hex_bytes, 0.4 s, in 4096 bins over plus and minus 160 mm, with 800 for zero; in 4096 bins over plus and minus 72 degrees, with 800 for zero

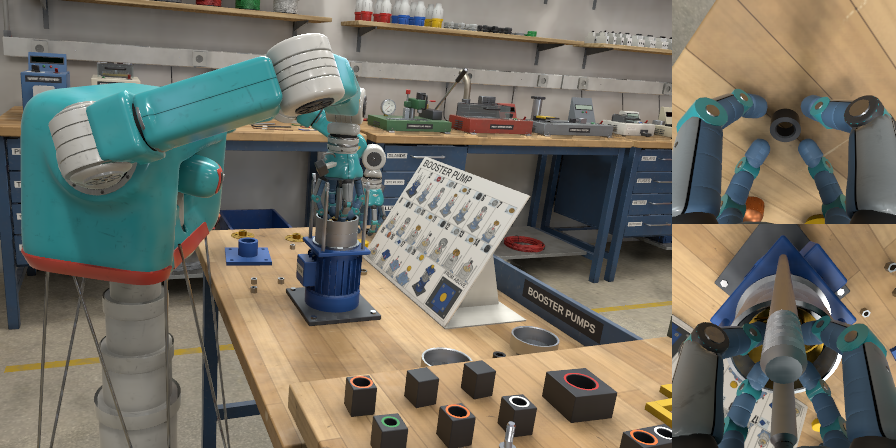R 24 303 1143, 0 100 0, -34 0 94, 31, tips 0 -23 123, 22 0 123, 0 22 123, -23 0 123. L 123 485 1687, -1 100 1, 94 0 34, 38, tips 0 26 123, 26 0 123, 0 -25 123, -25 0 123. Base. Camera 498, 2 27 96, 100 -7 0

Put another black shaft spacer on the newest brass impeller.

800800800800800800C03800800800800800800800800800800800800800800800800800800D218007718047658008058008948018988007FF800800800
